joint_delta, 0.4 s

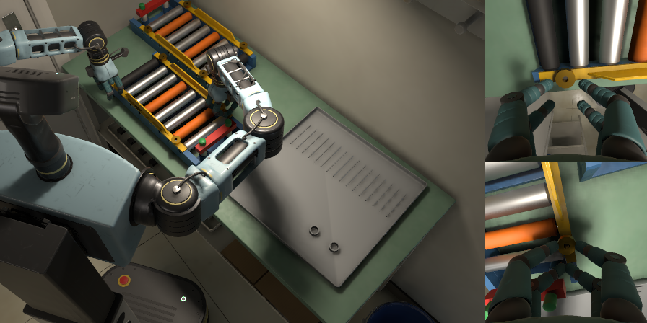R joints 82 29 -94 71 86 -80 83, 564 -165 80, 0 0 -100, 76 -65 0, 20, tips 19 -17 130, 19 19 131, -19 5 127, -19 -7 127. L joints 92 38 -109 82 -86 72 -82, 538 204 79, 0 0 -100, -58 -81 0, 36, tips 19 26 131, 19 -26 131, -19 -26 131, -19 26 131. Torso joints 725. Base. Camera -305 -480 1264, 51 15 -85, 29 -96 0

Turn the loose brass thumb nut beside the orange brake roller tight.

R500500500500500500501485t500512496i500478491m500492496r500509496 L495480504473504502493501t500499500i500500500m500500500r500501500 B500500500
